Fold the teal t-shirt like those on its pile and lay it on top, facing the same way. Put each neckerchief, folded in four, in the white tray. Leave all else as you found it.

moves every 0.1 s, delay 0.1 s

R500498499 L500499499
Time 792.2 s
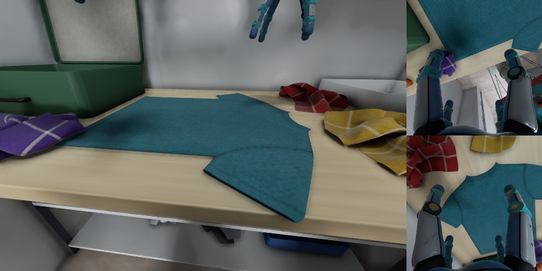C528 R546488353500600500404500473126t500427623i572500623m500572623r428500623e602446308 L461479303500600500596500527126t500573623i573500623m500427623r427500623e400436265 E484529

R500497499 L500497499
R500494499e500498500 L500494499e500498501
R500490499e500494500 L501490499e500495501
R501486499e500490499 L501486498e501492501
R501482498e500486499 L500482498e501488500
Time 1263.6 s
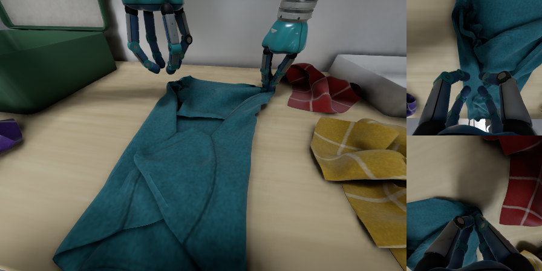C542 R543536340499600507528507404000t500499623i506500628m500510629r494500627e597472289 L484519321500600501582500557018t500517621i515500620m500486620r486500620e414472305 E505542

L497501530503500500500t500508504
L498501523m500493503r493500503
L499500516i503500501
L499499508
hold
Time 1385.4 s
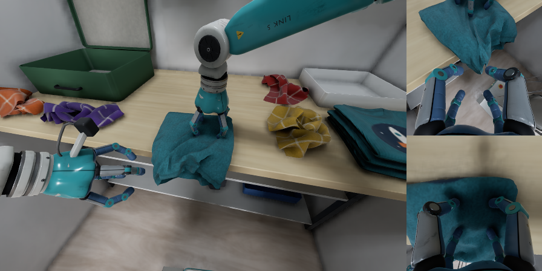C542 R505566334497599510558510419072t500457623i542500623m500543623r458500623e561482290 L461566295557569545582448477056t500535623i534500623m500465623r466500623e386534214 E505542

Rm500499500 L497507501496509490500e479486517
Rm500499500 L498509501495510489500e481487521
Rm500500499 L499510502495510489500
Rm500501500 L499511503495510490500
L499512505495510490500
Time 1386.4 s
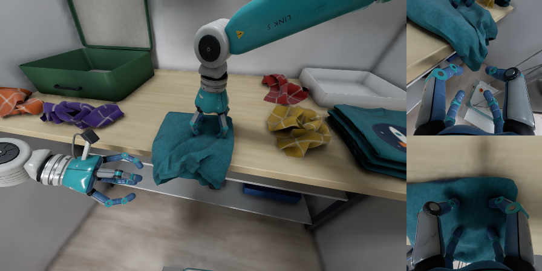C542 R505566334497599510558510419072t500457623i542500623m500543623r458500623e561482290 L460578298587549512549420466056t500535623i534500623m500465623r465500623e379529232 E505542

Rm500499500
L500498500500500500500
L500499500
hold
hold
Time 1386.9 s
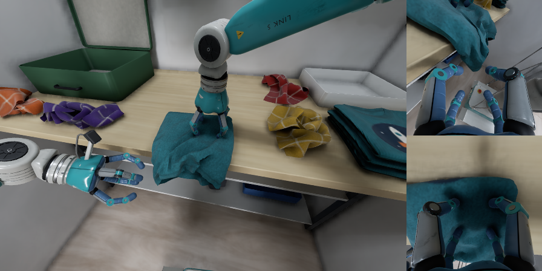C542 R505566334497599510558510419071t500457623i542500623m500542623r458500623e561482290 L460579298588547509547419465056t500535623i534500623m500465623r465500623e381530233 E505542

hold
L502500501t500504500i505500500m500496500r496500500
Rm500501500 L504502503
L505503505i504500500
L507503505
L509501502
L511499499
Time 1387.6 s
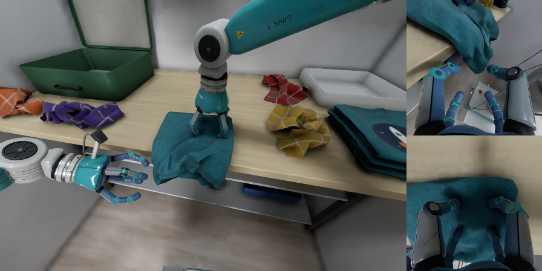C542 R505566334497599510558510419072t500457623i542500623m500543623r458500623e561482290 L462580300588547509547419465063t500539623i538500623m500462623r462500623e383532235 E505542

L512499498
L513499498
L513498497
L512498497
L510499498
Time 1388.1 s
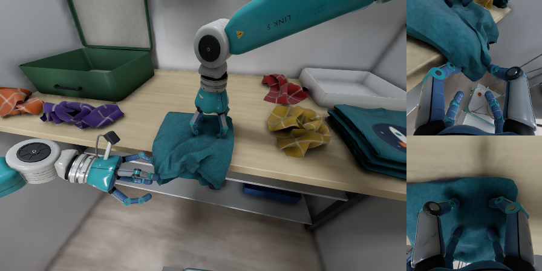C542 R505566334497599510558510419072t500457623i542500623m500543623r458500623e561482290 L469580300588547509547419465064t500539623i539500623m500461623r462500623e385533236 E505542

L508499498
hold
L501499499
hold
hold
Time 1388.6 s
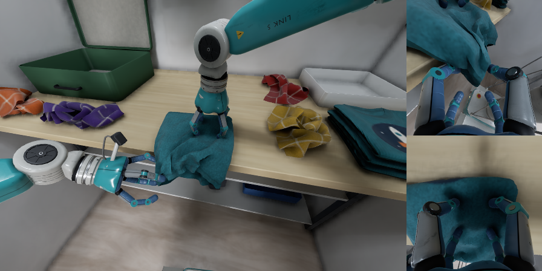C542 R505566334497599510558510419072t500457623i542500623m500543623r458500623e561482290 L472581299588547509547419465064t500539623i539500623m500461623r462500623e387534236 E505542

Lt500497500i497500500m500503500r503500500
L500498500t500495500i495500500m500505500r505500500
Li495500500
Lt500495500i495500500m500505500r505500500
Lt500496500i495500500m500505500r505500500
